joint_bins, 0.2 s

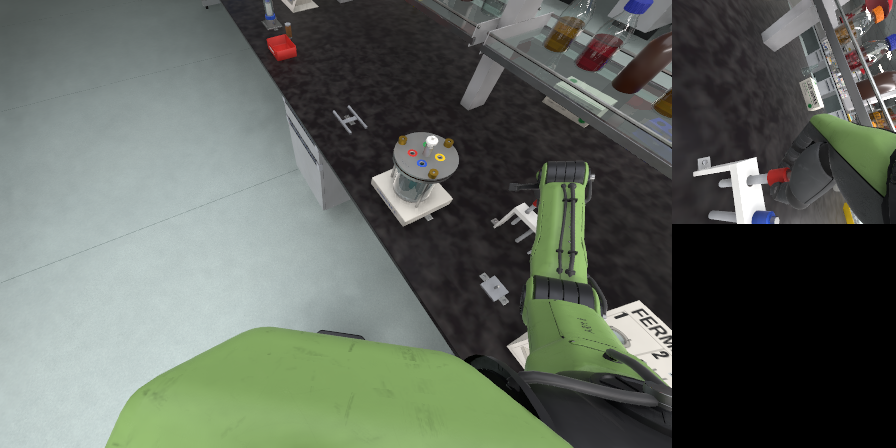R joints 31 31 65 -62 0, 598 -521 994, -13 -42 -90, 95 -30 1, 6, tips 15 31 124, 16 59 126, 7 44 67, -10 41 58. Torso joints 851. Base. Camera 115 8 1589, 48 6 -87, 13 -99 0

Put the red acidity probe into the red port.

134 132 145 104 131 0 128 128 128 128 128 128 128 128 127 128 128 128 128 128 128 128
